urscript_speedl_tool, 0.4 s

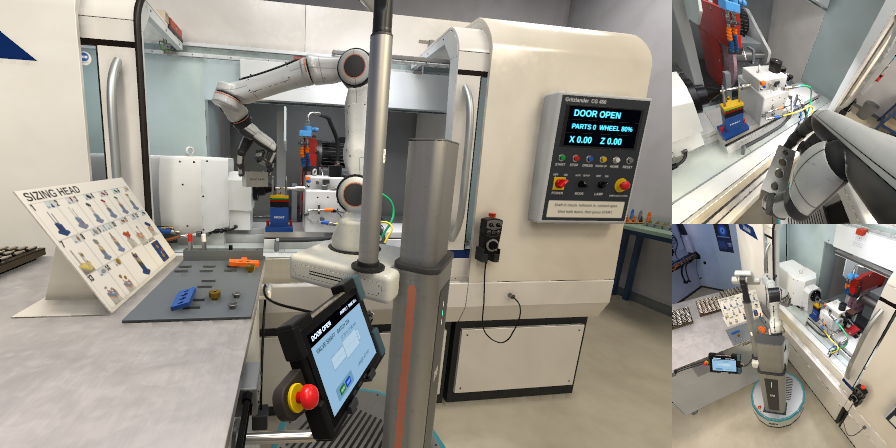R -303 64 1250, -20 95 25, 81 2 58, 56, tips 22 13 177, 22 118 178, 9 64 89, -14 61 80, -31 60 72. Base. Camera 1273, 1 20 98, 100 -4 0

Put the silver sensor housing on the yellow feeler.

speedl(in_tool([0.208, 0.196, 0.007, -0.18, 0.00, 0.51]), a=5)
rq_move(178)
set_thumb([0.000, 0.000, 0.000])
set_index([0.000, 0.000, 0.000])
set_middle([0.000, 0.000, 0.000])
set_ring([0.000, 0.000, 0.000])
set_little([0.000, 0.000, 0.000])
set_base([0.000, 0.000, 0.000])
